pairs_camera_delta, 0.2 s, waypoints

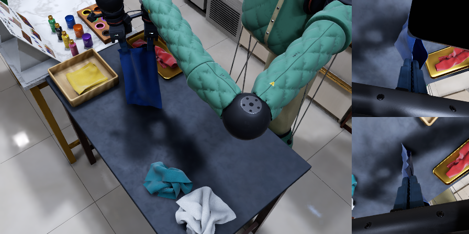R -187 -252 1179, 10 58 81, -6 -81 58, 2. L -94 -258 1182, -10 59 80, -6 -81 59, 2. Base. Camera 1104, 0 -58 -81

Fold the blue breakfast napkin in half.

R: position x=-19 y=-30 z=+14 rotation rx=+0.0 ry=+5.6 rz=+7.7 grip=+3 | L: position x=-17 y=-17 z=+4 rotation rx=+0.0 ry=+5.6 rz=+7.7 grip=+4 | base forward=+0 left=+0 turn_left=+0.0
